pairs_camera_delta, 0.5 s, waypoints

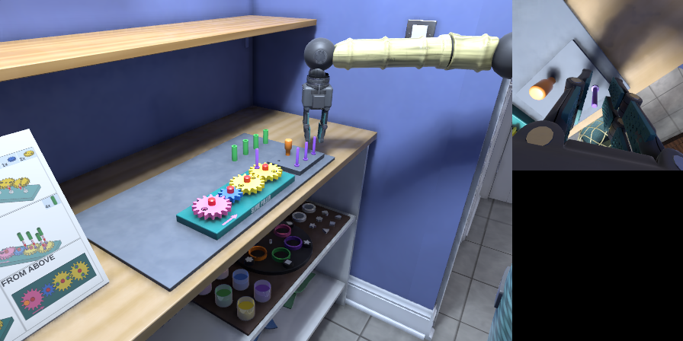R 173 -109 1120, 0 89 45, 100 1 -2, 27. Base. Camera 491, 0 -89 -45

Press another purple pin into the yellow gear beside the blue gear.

position x=+0 y=+7 z=+3 rotation rx=+0.0 ry=+0.0 rz=+0.0 | base forward=+0 left=+0 turn_left=+0.0
